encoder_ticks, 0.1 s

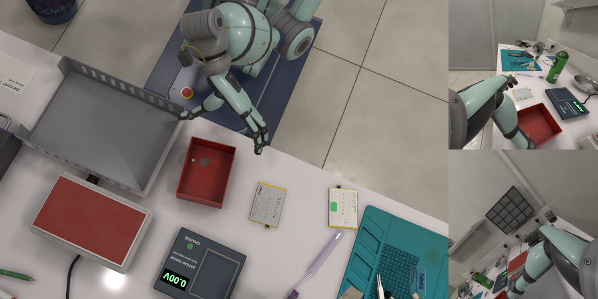R joints 29 24 20 119 63 -82 64, 556 -271 290, 32 92 -25, 94 -34 -5, 96, tips 15 -12 123, 21 106 124, 4 106 125, -13 107 122. L joints 36 -5 -27 105 -41 -117 107, 598 145 129, 65 -4 -76, 2 -100 7, 96, tips 15 36 107, 21 -130 107, 4 -131 108, -13 -131 105. Torso joints 287. Camera 895 228 1010, -30 -7 -95, -40 91 6
2374,2316,2276,3401,2769,1114,2781,96,15,-12,123,21,106,124,4,106,125,-13,107,122,2456,1994,1736,3245,1584,719,3270,96,15,36,107,21,-130,107,4,-131,108,-13,-131,105,287

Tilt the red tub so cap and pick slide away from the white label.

2374,2316,2276,3401,2770,1113,2781,96,15,-12,123,21,106,124,4,106,125,-13,107,122,2479,1960,1740,3112,1559,723,3338,96,15,36,107,21,-130,107,4,-131,108,-13,-131,105,287
